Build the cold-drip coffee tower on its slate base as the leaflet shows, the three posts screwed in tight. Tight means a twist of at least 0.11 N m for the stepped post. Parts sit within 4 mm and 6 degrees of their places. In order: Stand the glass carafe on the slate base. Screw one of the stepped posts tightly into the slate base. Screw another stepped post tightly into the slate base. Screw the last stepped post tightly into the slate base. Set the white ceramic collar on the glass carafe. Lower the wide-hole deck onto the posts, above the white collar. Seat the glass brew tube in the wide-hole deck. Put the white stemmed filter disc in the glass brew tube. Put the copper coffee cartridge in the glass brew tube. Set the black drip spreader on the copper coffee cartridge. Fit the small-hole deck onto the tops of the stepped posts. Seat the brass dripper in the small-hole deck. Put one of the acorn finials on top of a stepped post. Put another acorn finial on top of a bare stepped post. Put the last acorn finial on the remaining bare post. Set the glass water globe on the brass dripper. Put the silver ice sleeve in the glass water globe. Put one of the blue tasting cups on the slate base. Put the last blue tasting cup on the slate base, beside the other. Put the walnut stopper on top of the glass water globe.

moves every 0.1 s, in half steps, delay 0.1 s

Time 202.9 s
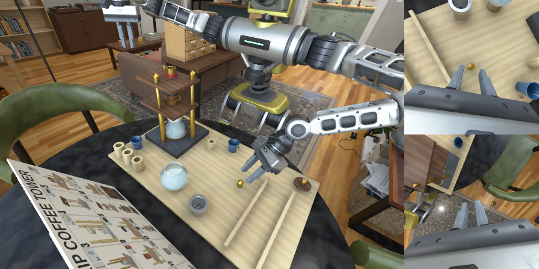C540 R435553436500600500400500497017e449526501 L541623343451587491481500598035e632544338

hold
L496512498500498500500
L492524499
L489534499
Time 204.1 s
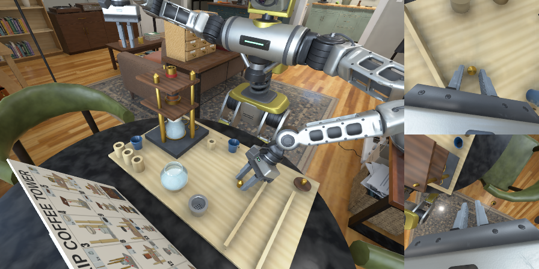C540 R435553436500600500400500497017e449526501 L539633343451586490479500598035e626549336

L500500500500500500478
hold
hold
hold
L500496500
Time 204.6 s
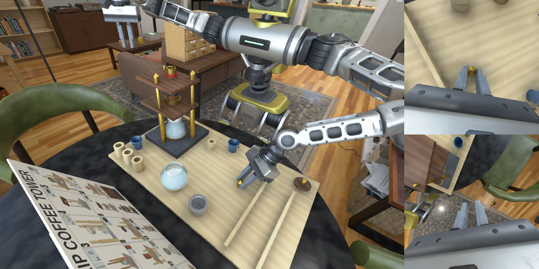C540 R435553436500600500400500497017e449526501 L539633343451586490479500598019e626549336

L498478501500500500490
L495454504e503474500
L481424515500502500500
L468402527500504500500
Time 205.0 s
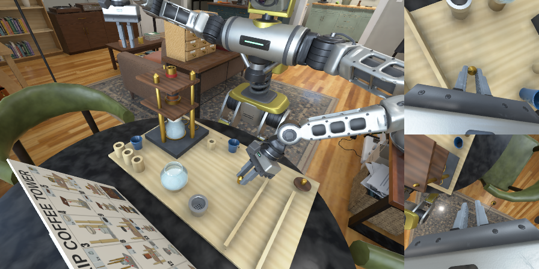C540 R435553436500600500400500497017e449526501 L537624344451586490480500598018e627544336

L452390539500508500500
L446386547500508500500e454444491
L440386552500508500500e441436491
L439388555500510500500e435436497
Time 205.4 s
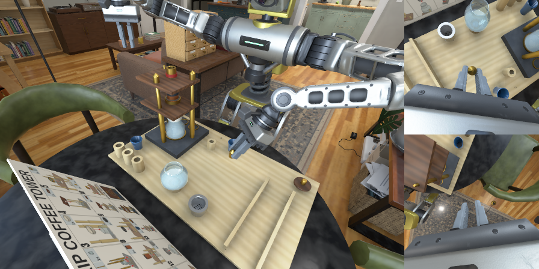C540 R435553436500600500400500497017e449526501 L526600353450586492485500599018e619533334

L438392556500510500500e432436502
L435394556500510500500e427436509
L433394560500512500500e426438514
L433394563501512502500e427440521
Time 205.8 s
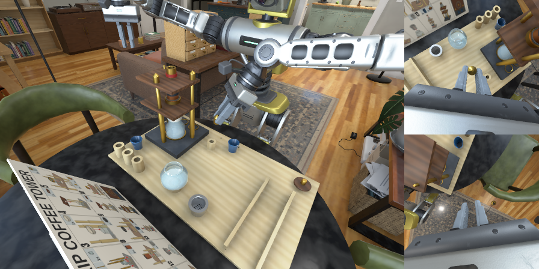C540 R435553436500600500400500497017e449526501 L512577366450587496493501600018e603519336

L431400567501514502500e425444528
L428404570501516502500
L426412574500516500500
L427420581500518500500
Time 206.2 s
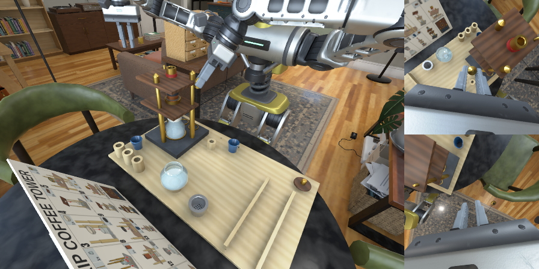C540 R435553436500600500400500497017e449526501 L497556381450587502504500600018e586508343

L424436591500520500500
L421454599501522502500
L420480607500524503500e407488563
L424504609500522503500
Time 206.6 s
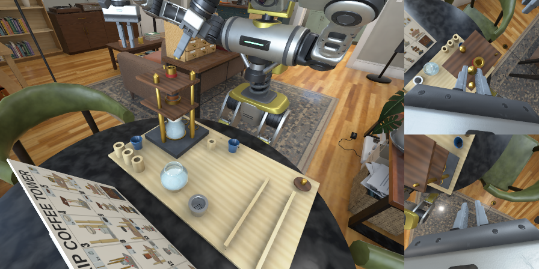C540 R435553436500600500400500497017e449526501 L480546402451587510520500598018e566504355

L436532599501520502500
L451552579501516502500
L470556545
L487546519500504503500
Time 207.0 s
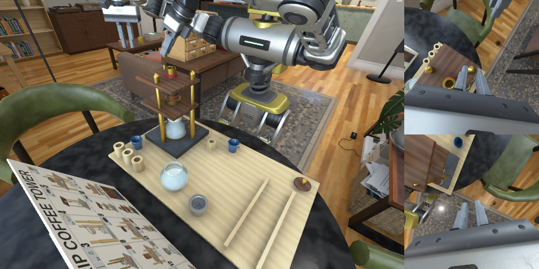C540 R435553436500600500400500497017e449526501 L470555419453587516531500595018e552507365

L498528504
hold
hold
hold
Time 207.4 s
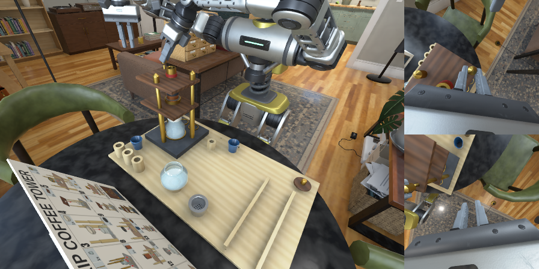C540 R435553436500600500400500497017e449526501 L469558420452586516532500595018e551509365

L500502497
L499504496499500498500
L500508497
L502512499
L500516500
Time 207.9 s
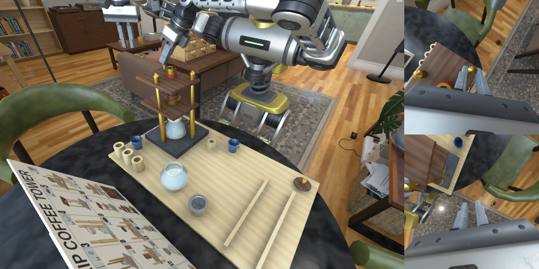C540 R435553436500600500400500497017e449526501 L469560419453587516532500595018e551509365

L500516500
L500518500
L502516499
L502510499
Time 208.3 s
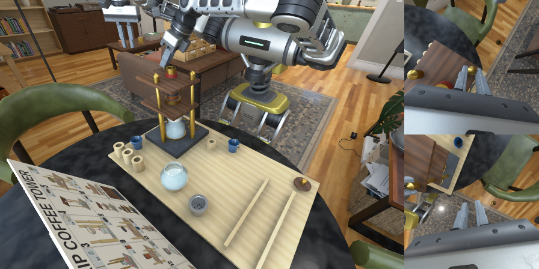C540 R435553436500600500400500497017e449526501 L469563419453587516532500595018e550511364

hold
hold
L499500498500500500515
L499500498500500500511
hold
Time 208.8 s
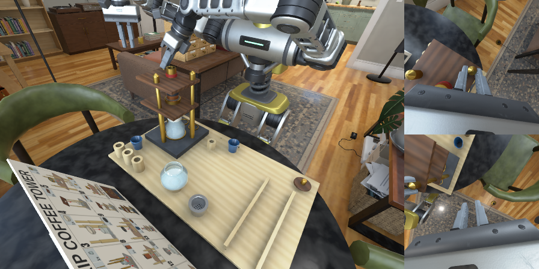C540 R435553436500600500400500497017e449526501 L469564419452586516532500595033e550511364

L500500500
L501496502
L504482499
L510462497
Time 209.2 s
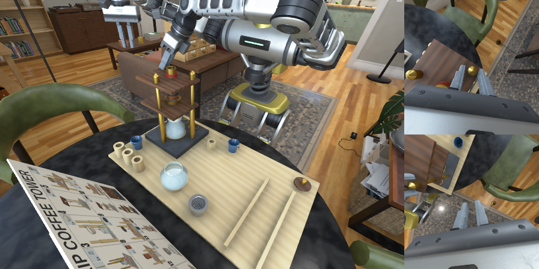C540 R435553436500600500400500497017e449526501 L469563419452587516532500595029e551510364

L515448493
L520442486499504498500
L526446463496514495500
L536456434494524492500
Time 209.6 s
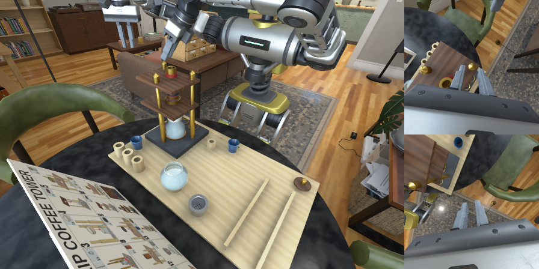C540 R435553436500600500400500497017e449526501 L473552417453587516534501594029e556507361

L543478405491534489500
L547498387487540487540
L544518381486544486540
L540534379484542487535
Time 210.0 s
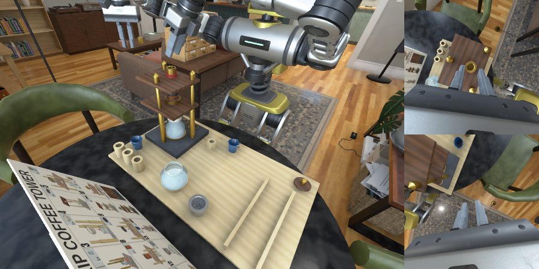C540 R435553436500600500400500497017e449526501 L482548396465591520557504582051e565513350

L534550381484536487500
L528562386485528489500
L520578398490514490500e521534475
L509592407492494494500
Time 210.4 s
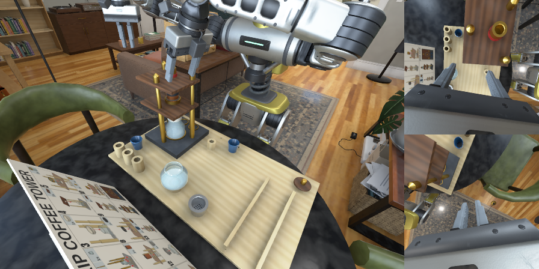C540 R435553436500600500400500497017e449526501 L489560371477596518576506565070e571521343

L498602416496468495500
L490608422502444499500
L487608425507424505500
L487606428509412508500
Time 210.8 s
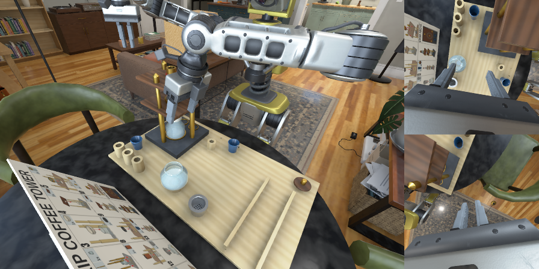C540 R435553436500600500400500497017e449526501 L489582353476597510554504584070e574531338

L486600439509416511500
L486590452506430511500
L489570470504456507500
L490548488503480503500
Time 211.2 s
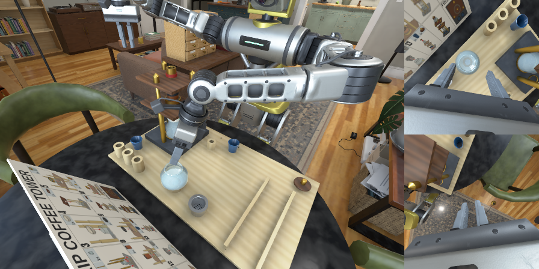C540 R435553436500600500400500497017e449526501 L486603341467594500501501600070e575540337

L495524497
hold
hold
hold
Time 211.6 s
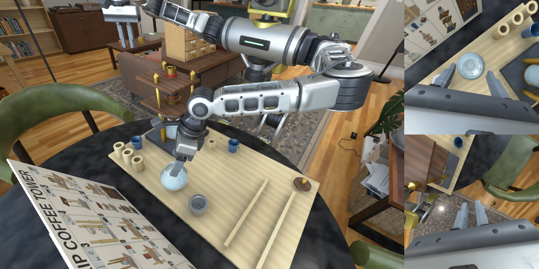C540 R435553436500600500400500497017e449526501 L485607340466594499497500600070e574541337

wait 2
L496514501
L493530504498502501500
L493536504
L494528502
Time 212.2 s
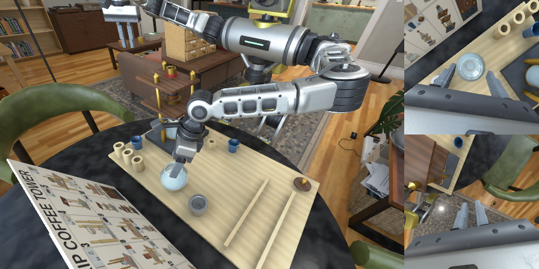C540 R435553436500600500400500497017e449526501 L484611341466594499498500600070e573544338

L497516500
hold
hold
L500500500
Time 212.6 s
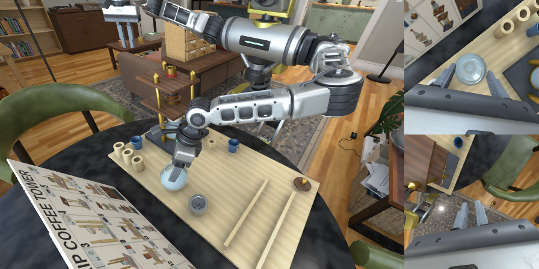C540 R435553436500600500400500497017e449526501 L484614341466594499498500600070e573545338

L500500500500500500478
hold
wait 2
L500496500
L500480500
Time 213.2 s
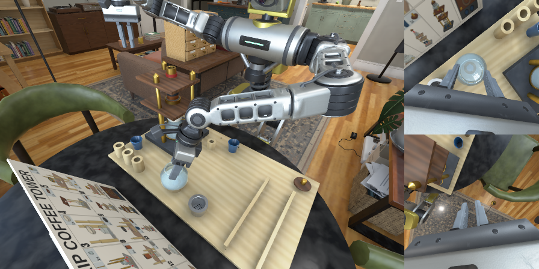C540 R435553436500600500400500497017e449526501 L484614341466594499498500600055e573545338

L500460500500500500490
L498444501
L498432501e503460500
L500406500
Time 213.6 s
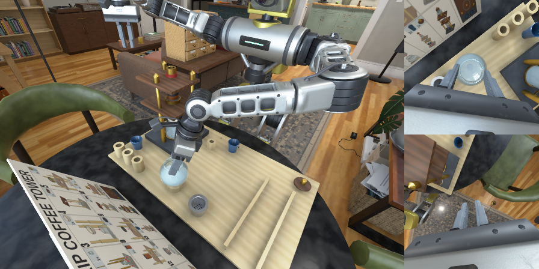C540 R435553436500600500400500497017e449526501 L484605341466594499498500600055e573539338

L498382501
L493370511500502500500
L485368523500504500500
L477370535500508500500
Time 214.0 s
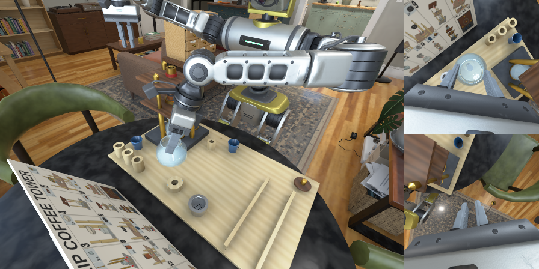C540 R435553436500600500400500497017e449526501 L483580342466594499499500600055e573527340

L474374547500512500500
L476380559500514500500
L476386569500514500500
L482396582500518500500
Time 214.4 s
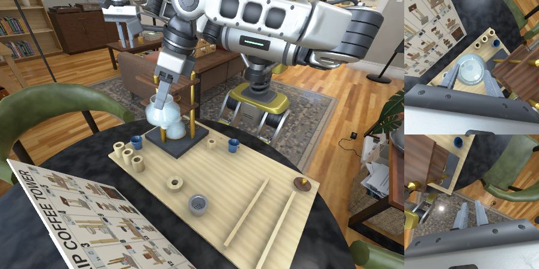C540 R435553436500600500400500497017e448526501 L478554353466594502507500600055e566515348

L489406597501522502500
L498422611501526502500
L503438620500528500500
L506456627500530500500e482466544
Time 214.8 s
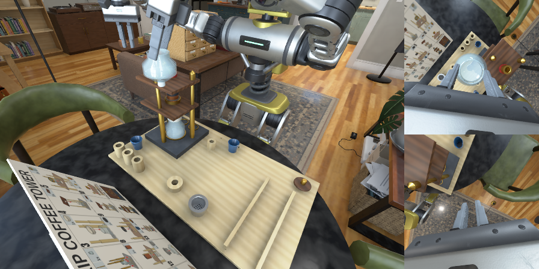C540 R435553436500600500400500497017e449526501 L476535375467594509524500597055e560507357

L508474626500530500500
L508498607500528500500
L505516581501522502500
L501528546503512500500
